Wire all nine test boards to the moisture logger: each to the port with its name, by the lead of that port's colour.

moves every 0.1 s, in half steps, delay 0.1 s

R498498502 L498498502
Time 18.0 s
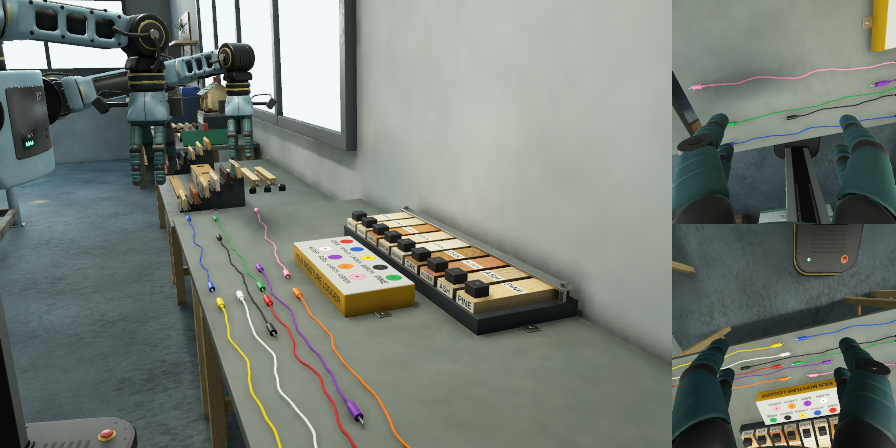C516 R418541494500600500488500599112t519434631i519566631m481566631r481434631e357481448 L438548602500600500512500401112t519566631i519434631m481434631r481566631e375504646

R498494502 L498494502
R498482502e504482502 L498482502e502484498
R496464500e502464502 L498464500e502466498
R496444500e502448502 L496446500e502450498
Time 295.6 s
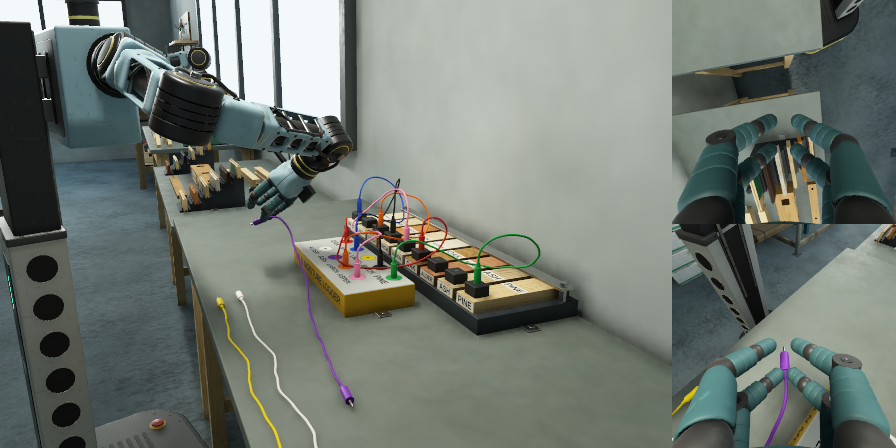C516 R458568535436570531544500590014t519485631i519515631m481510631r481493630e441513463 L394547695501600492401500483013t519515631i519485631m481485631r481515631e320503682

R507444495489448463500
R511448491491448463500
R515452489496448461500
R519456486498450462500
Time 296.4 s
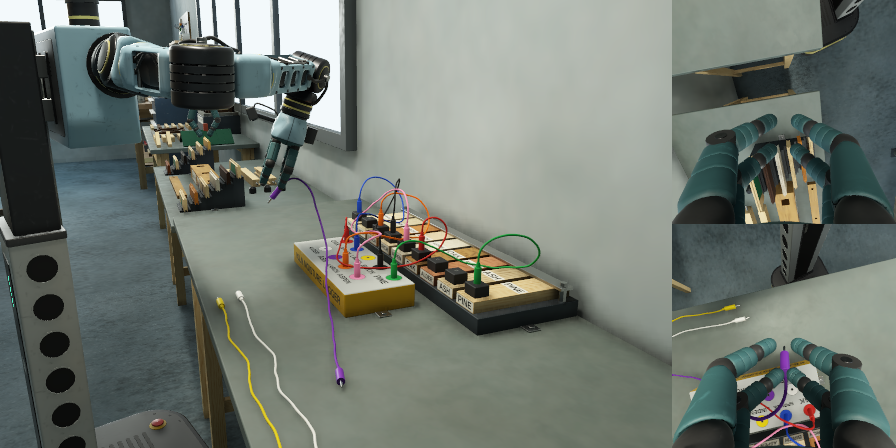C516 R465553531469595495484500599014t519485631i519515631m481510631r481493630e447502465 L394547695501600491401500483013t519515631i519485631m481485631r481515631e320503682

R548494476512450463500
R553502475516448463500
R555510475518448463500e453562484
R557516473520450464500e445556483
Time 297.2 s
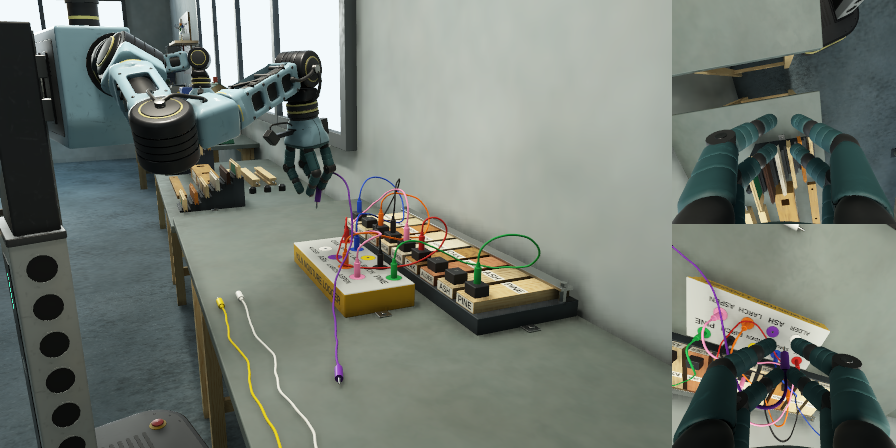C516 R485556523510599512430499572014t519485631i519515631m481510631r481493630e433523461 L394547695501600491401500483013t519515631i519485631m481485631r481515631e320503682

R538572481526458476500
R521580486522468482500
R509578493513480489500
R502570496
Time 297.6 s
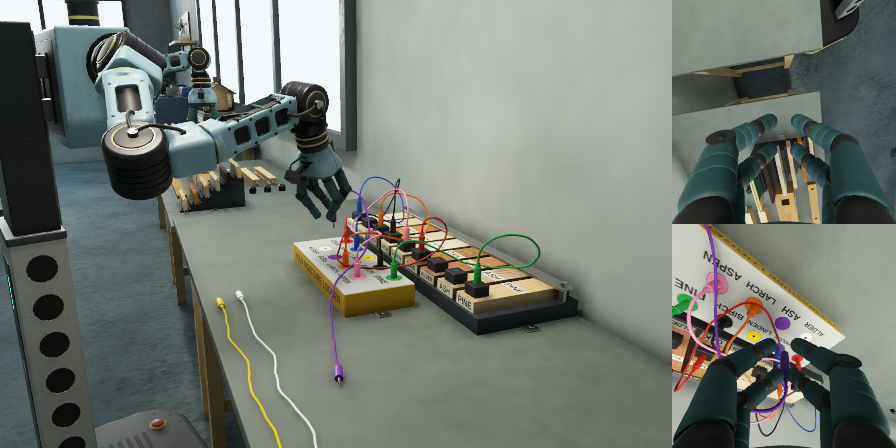C516 R492568521517594529415499553014t519485631i519515631m481510631r481493630e422532462 L394547694501600492401500483013t519515631i519485631m481485631r481515631e320503682

R498554498
R498538500
R498522500
hold
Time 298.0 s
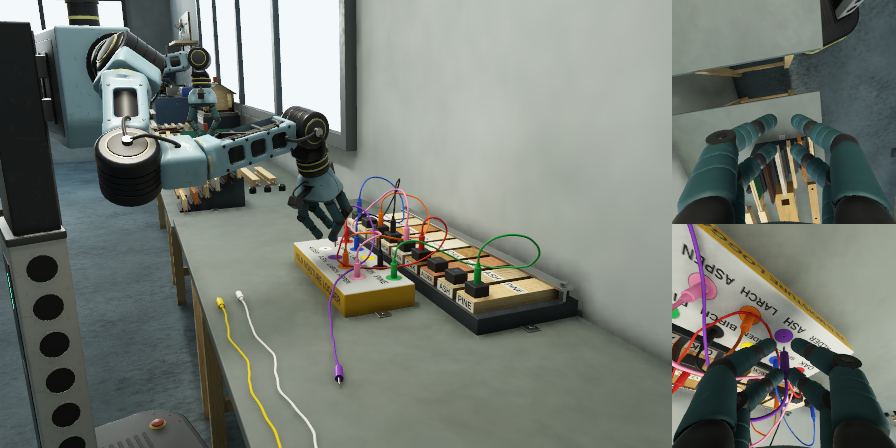C516 R492577521518593531414500550014t519485631i519515631m481510631r481493630e418534462 L394547695501600492401500483013t519515631i519485631m481485631r481515631e320503682

R498504498
R498502498
hold
R498500500
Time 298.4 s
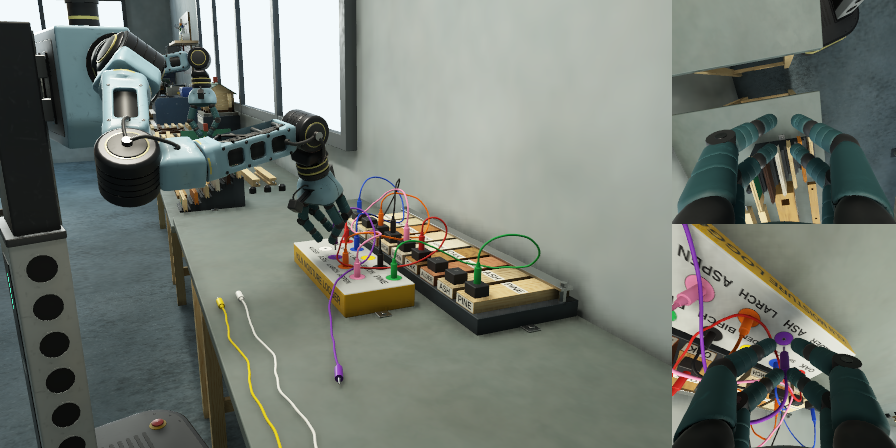C516 R492578521518593531414500551014t519485631i519515631m481510631r481493630e418535462 L394547695501600492401500483013t519515631i519485631m481485631r481515631e320503682

R498500500
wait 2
R498508498
R496516496
R496518496
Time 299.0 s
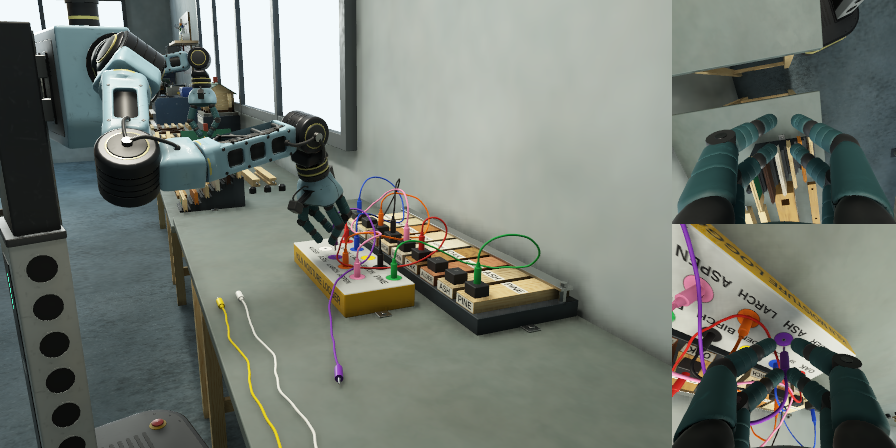C516 R492579521518593531414500551014t519485631i519515631m481510631r481493630e418535462 L394547695501600492401500483013t519515631i519485631m481485631r481515631e320503682

R496514498
R498510500
R498510500
R498508500
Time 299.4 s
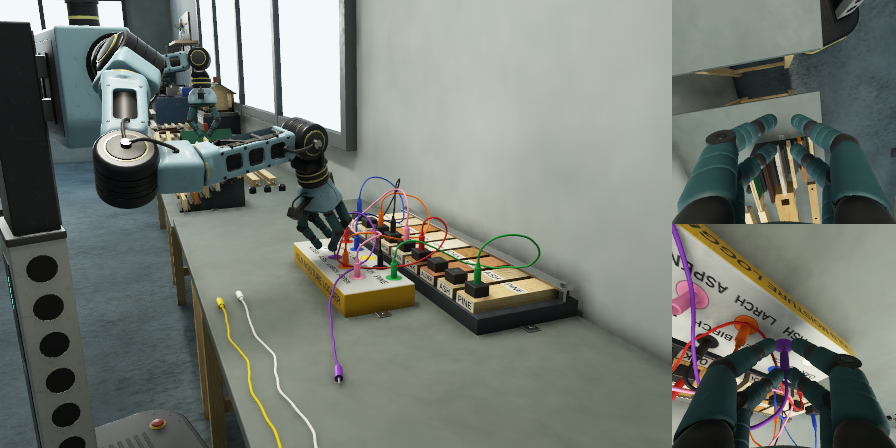C516 R492581520518593531414500551014t519485631i519515631m481510631r481493630e417535462 L394547695501600492401500483013t519515631i519485631m481485631r481515631e320503682

R498508500
hold
hold
hold
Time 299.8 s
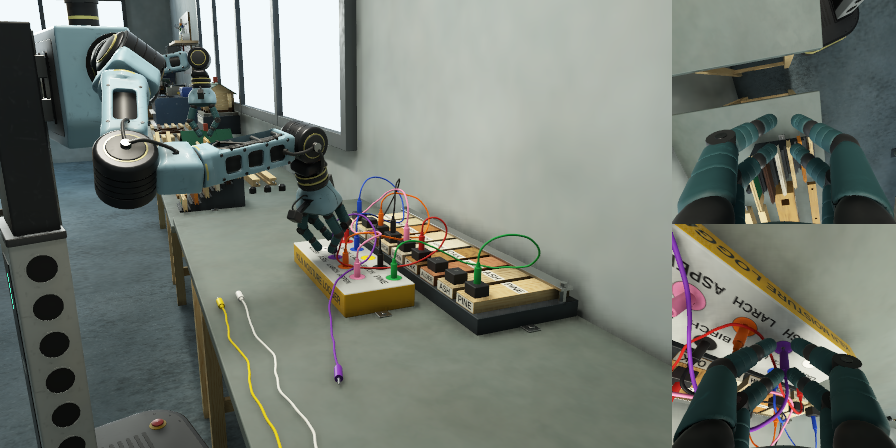C516 R492582520518593531414500551014t519485631i519515631m481510631r481493630e417536462 L394547695501600492401500483013t519515631i519485631m481485631r481515631e320503682

R502504498
R502508498
R502512500
R500516500
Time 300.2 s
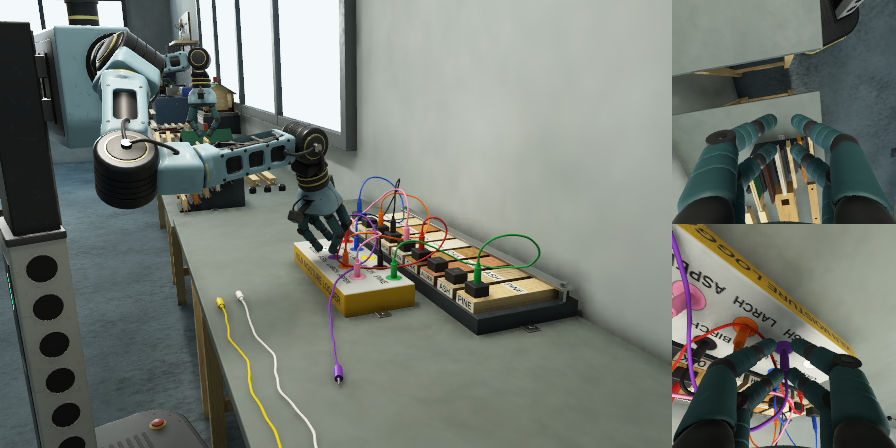C516 R492583520518593531414500551014t519485631i519515631m481510631r481493630e417536463 L394547695501600491401500483013t519515631i519485631m481485631r481515631e320503682

R500520498
R500520498
R498522498
R498526496
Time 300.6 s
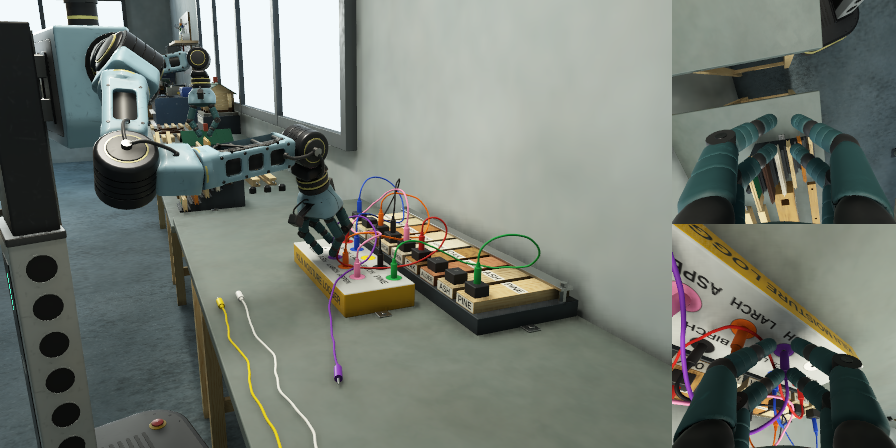C516 R492584521519593532414500551014t519485631i519515631m481510631r481493629e417536463 L394547695502600491401500483013t519515631i519485631m481485631r481515631e320503682

R500530496
R500532496
hold
hold
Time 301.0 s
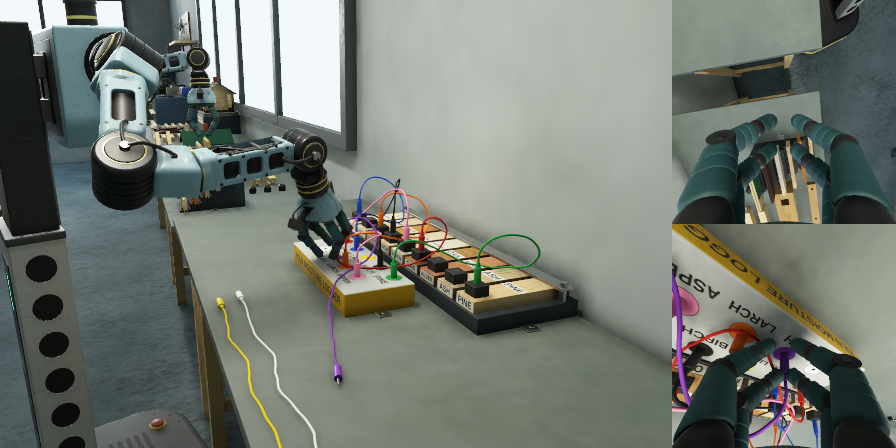C516 R492586521520593533414500551014t519485631i519515631m481509630r481492629e417536463 L394547695502600491401500483013t519515631i519485631m481485631r481515631e320503682

R500516498
R500508498
R500500498
R500494498
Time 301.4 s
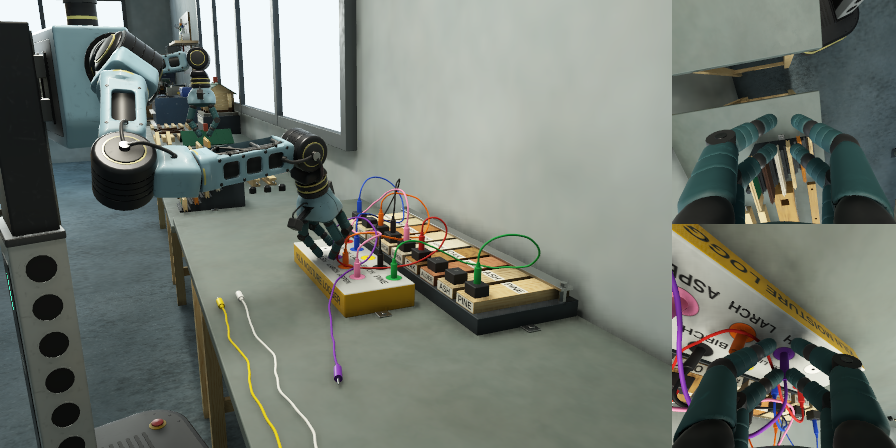C516 R492586520519593532414500551014t519485631i519515631m481509630r481492629e417536463 L394547695502600491401500483013t519515631i519485631m481485631r481515631e320503682

R500492500
R500492500
Rm500488495
R498494500
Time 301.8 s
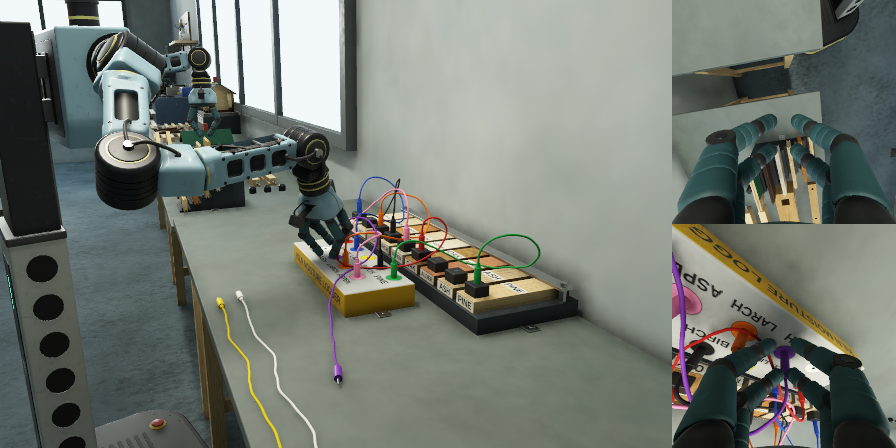C516 R492585520518593531414500551014t519485631i519515631m481510631r481493630e417536463 L395547695501600492401500483013t519515631i519485631m481485631r481515631e320503682

hold
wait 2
Rm500506500r500492501
R498494500m500507500r500490501
R498486500m500508500r500489501
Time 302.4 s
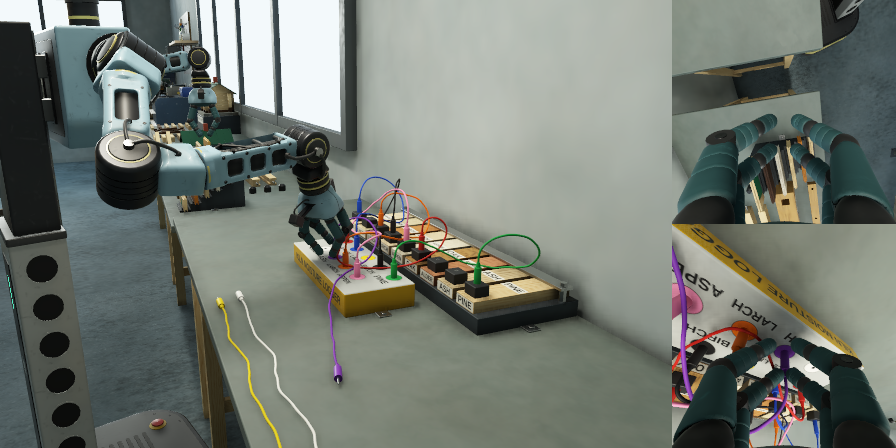C516 R492585520518593531414500551014t519485631i519515631m481510631r481492630e418536463 L394547694501600492401500483013t519515631i519485631m481485631r481515631e320503682

R498474498m500504501r500494501
R498448498m500500501r500499500
R498424498500502500500r500502500
R496412502498510502500
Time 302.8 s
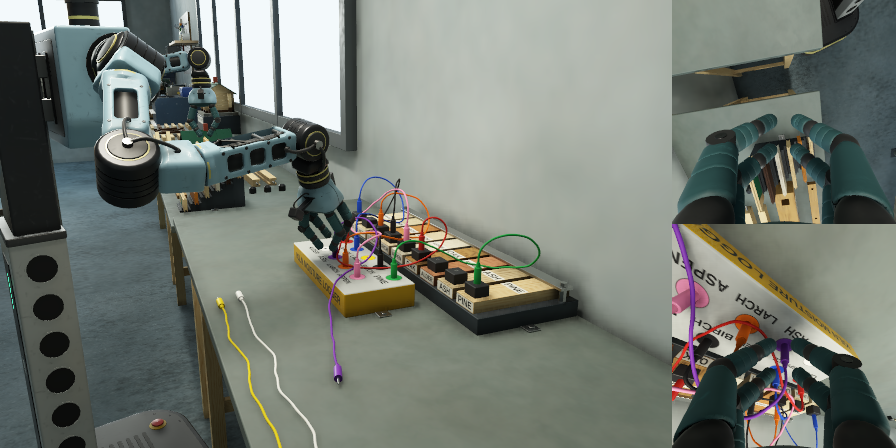C516 R492580520518593531414500551014t519485631i519515631m481517631r481483631e418535462 L394547695501600492401500483013t519515631i519485631m481485631r481515631e320503682

R496414504496522504500m500499500
R493422505491538507500
R493430507489550509500 L500500496
R493436511487556511500 L514498481494496499500
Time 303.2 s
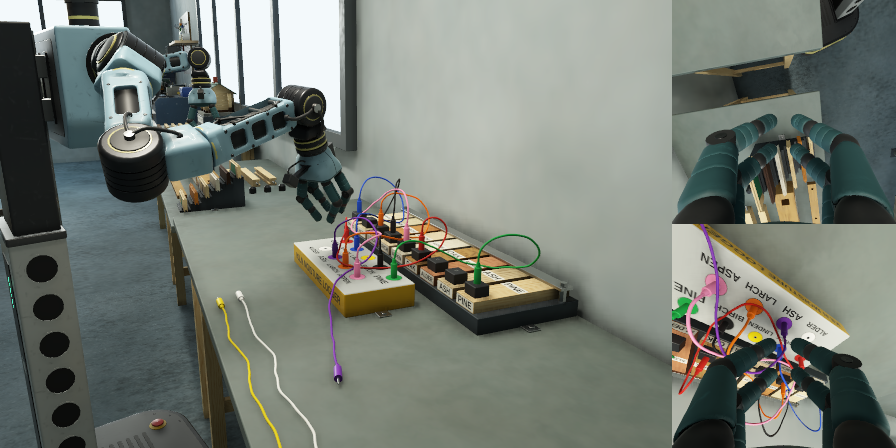C516 R492566521520594527420500560014t519485631i519515631m481515632r481485631e421532462 L394547695501600492401500483013t519515631i519485631m481485631r481515631e320503682

R495440514489560513500 L528496460486492497500
R497444516491560515500 L551496432474484494500
R498446518491560515500 L567494412467478491500
R500450524493560515500 L578494397457472488500
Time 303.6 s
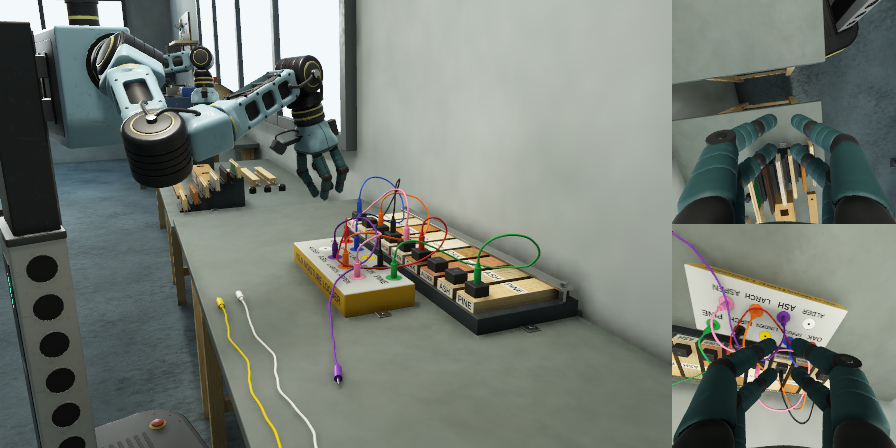C516 R491555523520597513445500584014t519485631i519515631m481515632r481485631e431527462 L399547689503599485402500479013t519515631i519485631m481485631r481515631e323504682

R504452526494560518500 L583494389451468483500
R507456533496560518500 L583494387448466479500
R509460537498560518500 L581494389446466475500
R512468543498560518500e551320531 L577494391448464473500
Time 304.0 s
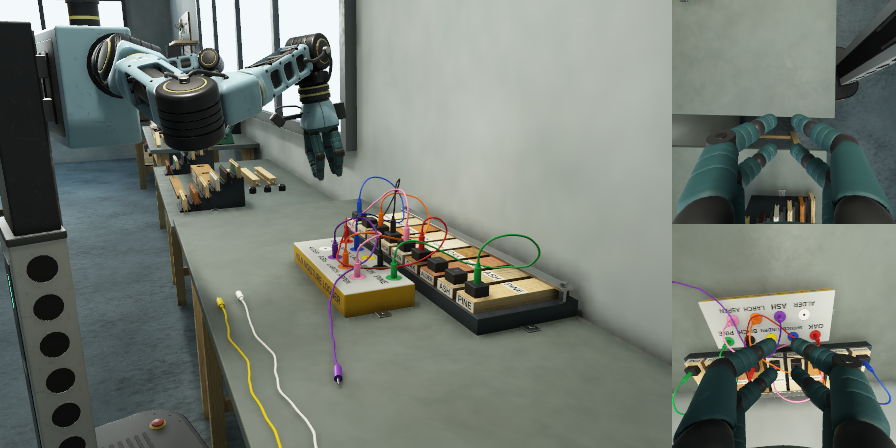C516 R492547527513599503477500597014t519485631i519515631m481515632r481485631e444512464 L413546670516591462407500462013t519515631i519485631m481485631r481515631e329508683

R516476548500562516500 L577496391449464469500
R519488556502560516500 L577502389451464467500e493530493
R520496562506560517500 L577508387453464465500
R522508560509556515500 L575516389457468466500
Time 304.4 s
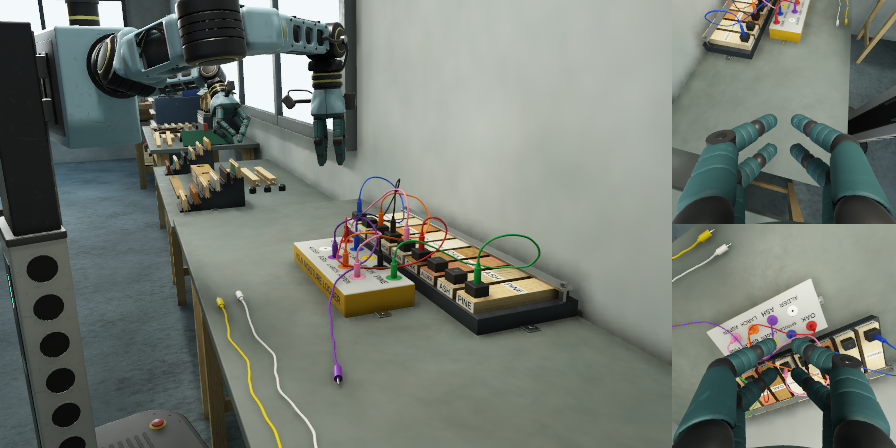C516 R494543535503600498514502599014t519485631i519515631m481515632r481485631e452483471 L427545651539572443417500444013t519515631i519485631m481485631r481515631e330513682

R521516554509550513500 L568522396463470466500
R515522538507540511500 L552530419472476473500
R508524525507530509500 L534534443482482480500
R503518510506518505500 L515528467489490487500
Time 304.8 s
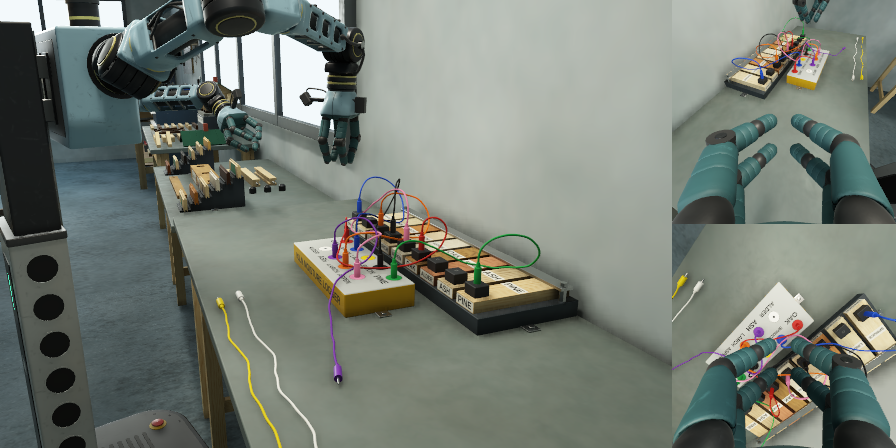C516 R498545544494600502543501590014t519485631i519515631m481515632r481485631e457474482 L440548633560550438428500430013t519515631i519485631m481485631r481515631e331520680

hold
hold
R498500500500502500500 L498500500
hold
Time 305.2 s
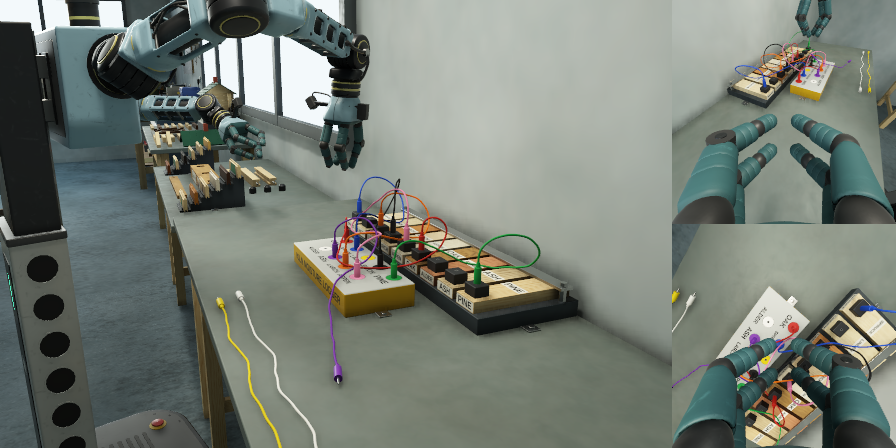C516 R498547546492600504550500587014t519485631i519515631m481515632r481485631e458474484 L442552629565544438431500427013t519515631i519485631m481485631r481515631e331524678

hold
hold
B500498497
B501492489
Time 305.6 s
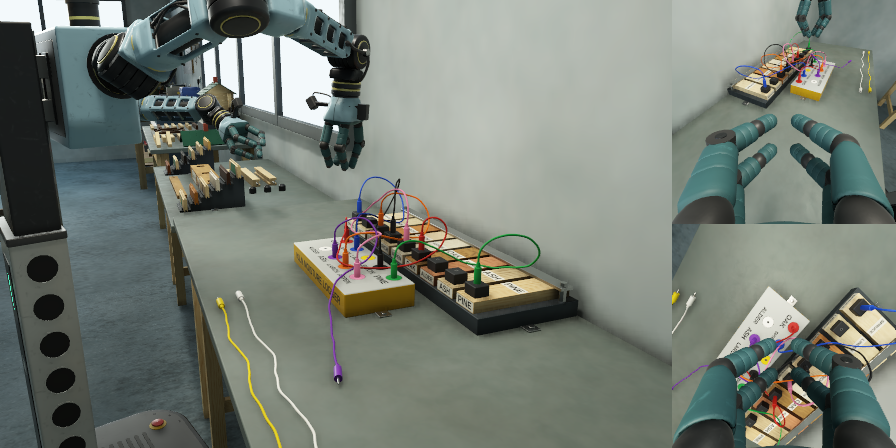C516 R499547546492600504551500586014t519485631i519515631m481515632r481485631e458474484 L442552629566544438431500427013t519515631i519485631m481485631r481515631e331524678

B501482478
B501473466
B501464455
B501456446
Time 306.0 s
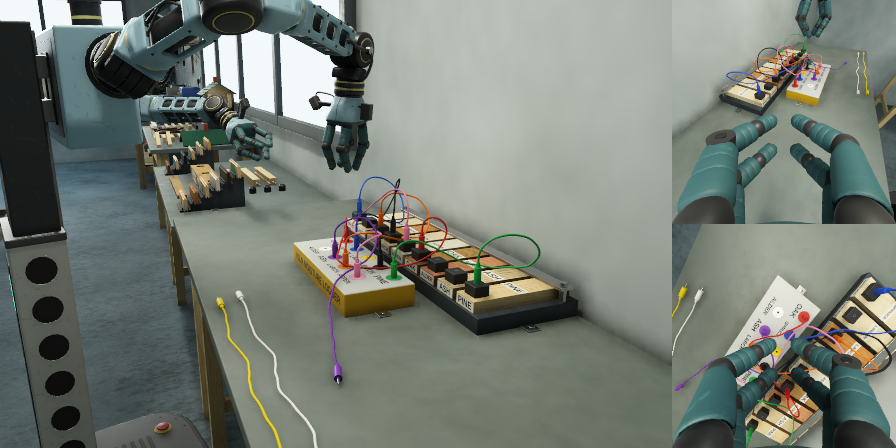C516 R501547533493600504556501583014t519485631i519515631m481515632r481485631e458474473 L450552620562543434427500431013t519515631i519485631m481485631r481515631e342524674

B501449438
B501445430
R496498498 B501441425
B500438422
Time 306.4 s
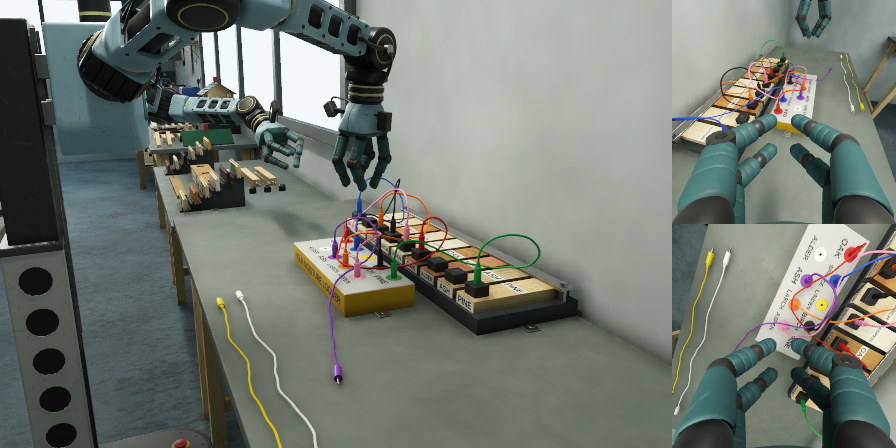C516 R507547490493600506570501572014t519485631i519515631m481515632r481485631e453474438 L472552584549544425416500446013t519515631i519485631m481485631r481515631e375524658

B500436420
B500437420
B500438422
B500441426
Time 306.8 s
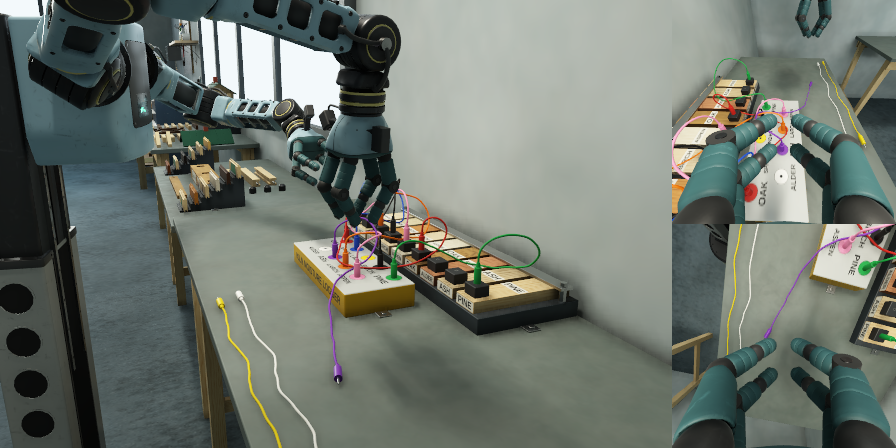C516 R501547433495600508584500554014t519485631i519515631m481515632r481485631e437474396 L490552533530544415406500467013t519515631i519485631m481485631r481515631e413524628

B501446432
B501452439
B501459448
B501467458
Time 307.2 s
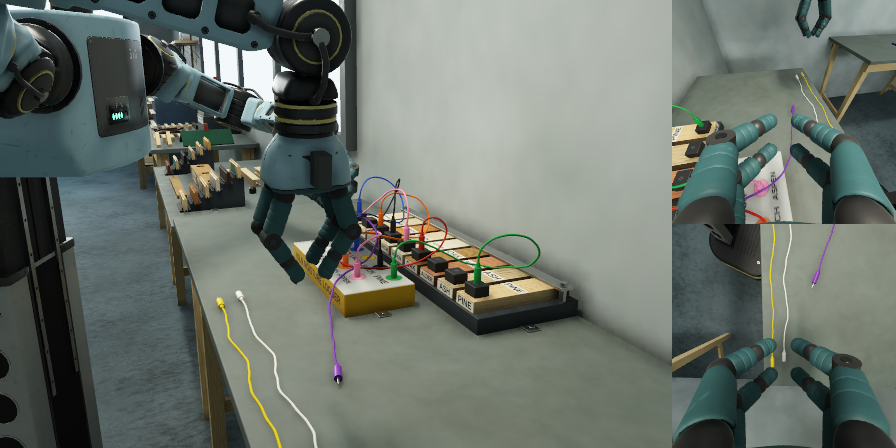C516 R486547386496600509594500535014t519485631i519515631m481515632r481485631e415474364 L495552486512544411401500487013t519515631i519485631m481485631r481515631e439524595

B501475469
B501484480
hold
hold
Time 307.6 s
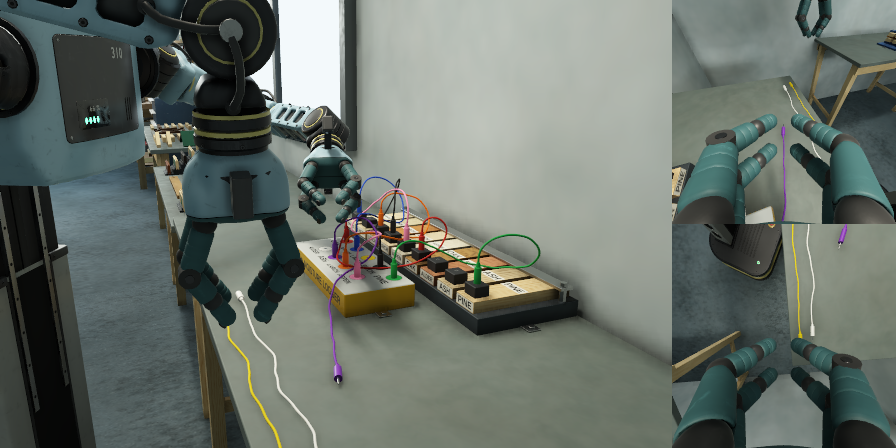C516 R475547365497600509597500526014t519485631i519515631m481515632r481485631e403474350 L493552464503544410400500496013t519515631i519485631m481485631r481515631e449524578

hold
hold
hold
hold
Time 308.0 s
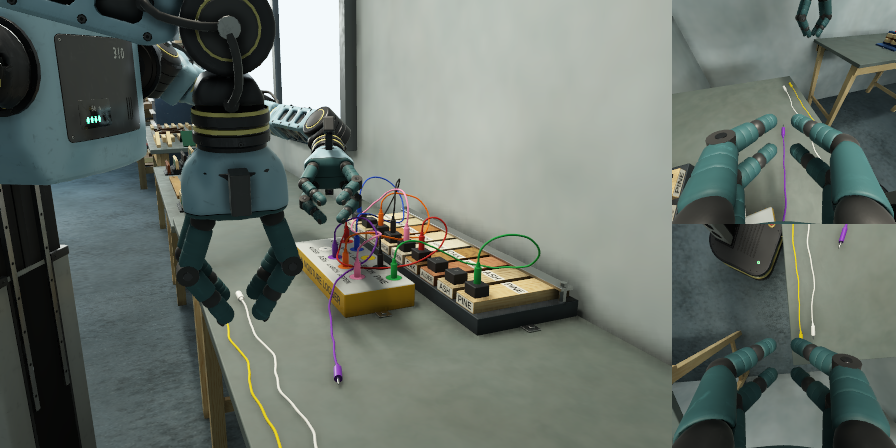C516 R475547366497600508597501526014t519485631i519515631m481515632r481485631e403474350 L494552465503543410400500496013t519515631i519485631m481485631r481515631e449524577

hold
hold
hold
L500498480498500500500
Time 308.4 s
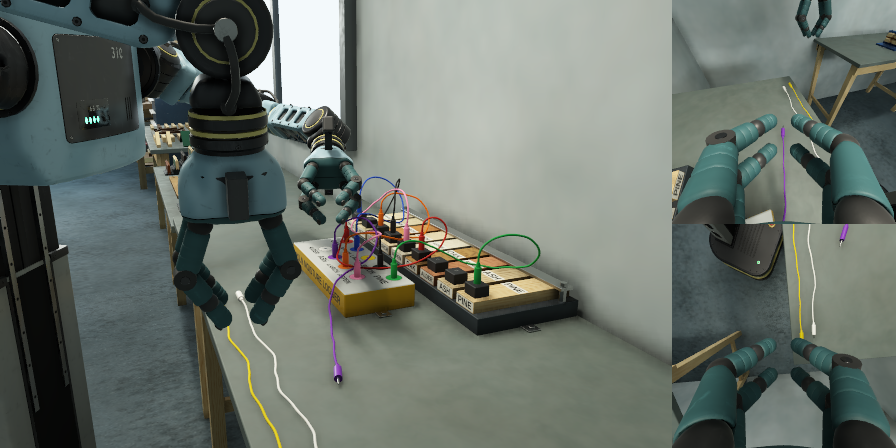C516 R475547365497600509597500526014t519485631i519515631m481515632r481485631e402474350 L494552464503544410400500497013t519515631i519485631m481485631r481515631e449524577

L501500452
L504500416494500499500
L504504394492500499500
L505526382490500499500
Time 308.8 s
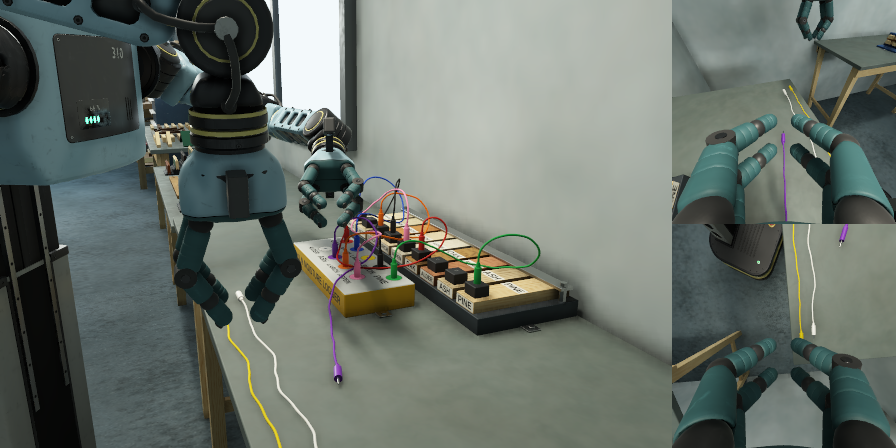C516 R475547365497600508597500526014t519485631i519515631m481515632r481485631e402474350 L494552457503542410400500497013t519515631i519485631m481485631r481515631e453526573

L503554384490500499500
L503592408490500499500
L500618436490500499500
L499628466490500499500
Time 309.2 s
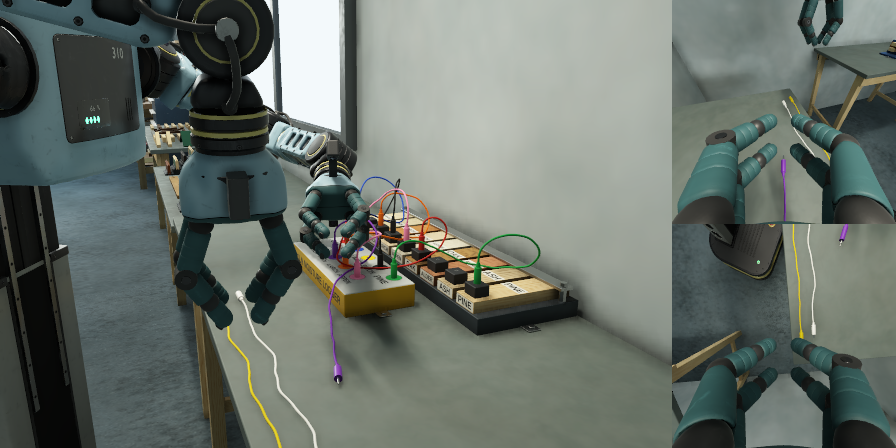C516 R475547365497600509597500526014t519485631i519515631m481515632r481485631e402474350 L495559438502537407400500498013t519515631i519485631m481485631r481515631e458535557

L497622486e459566450
L496604498496498500500e463550462
L498582502498498500500e473534469
L498558504
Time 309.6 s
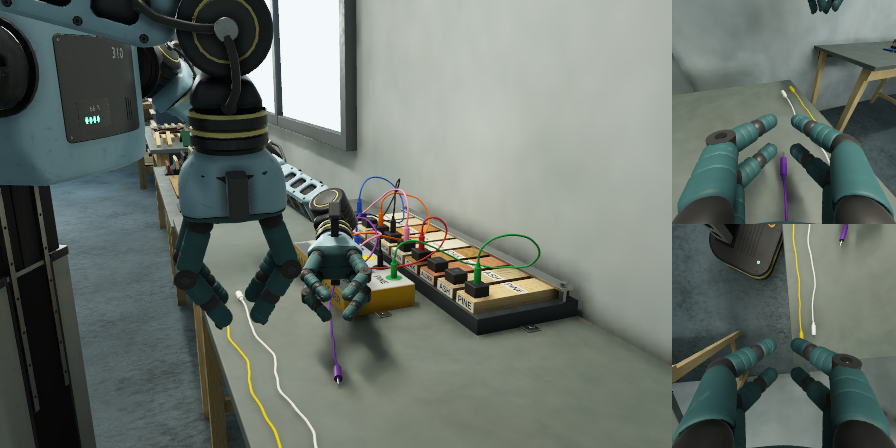C516 R475547365497600509597500526014t519485631i519515631m481515632r481485631e402474350 L495580433502533406400500498013t519515631i519485631m481485631r481515631e452547547

L498538504
L498520502
L498512502
hold
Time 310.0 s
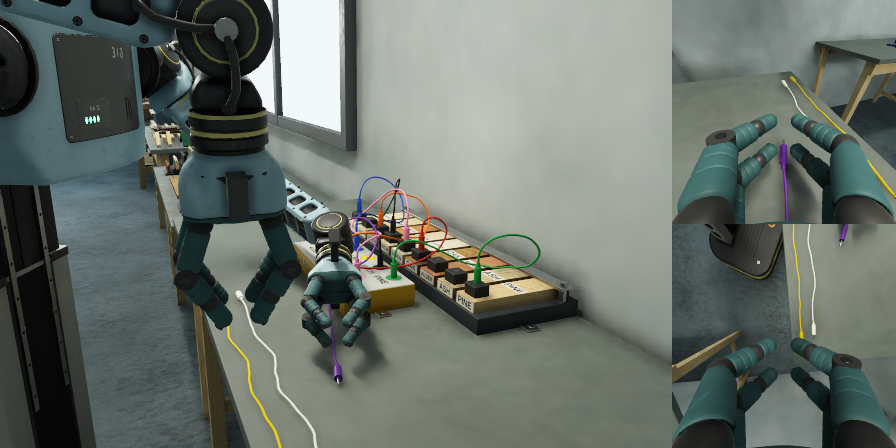C516 R475547365497600509597500526014t519485631i519515631m481515632r481485631e402474350 L495588433502532405400500498013t519515631i519485631m481485631r481515631e449551544

L500502502
hold
hold
hold
L498504504
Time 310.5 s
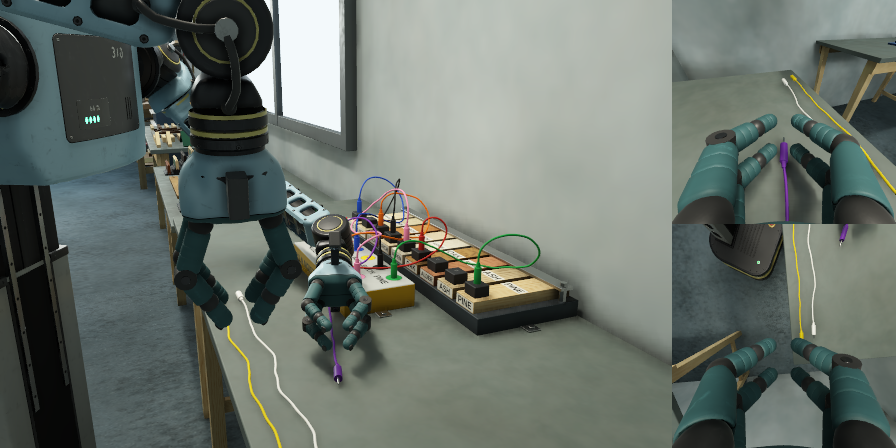C516 R475547365497600509597500526014t519485631i519515631m481515632r481485631e402474350 L496589433502532405400500497013t519515631i519485631m481485631r481515631e449551544

L498510504
L500520504
L500528502500502500500
L500532502
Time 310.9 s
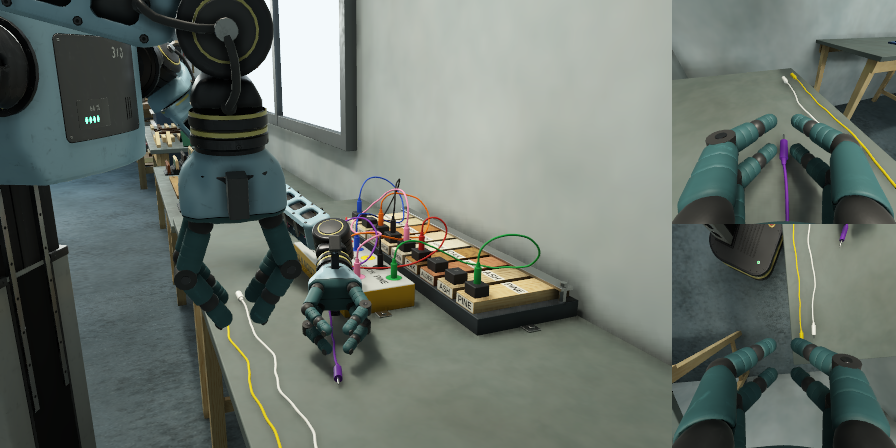C516 R475547365497600509597500526014t519485631i519515631m481515632r481485631e402474350 L496591433502532405400500498013t519515631i519485631m481485631r481515631e448552543

L498532502
L498524502
L498518502
L498510502
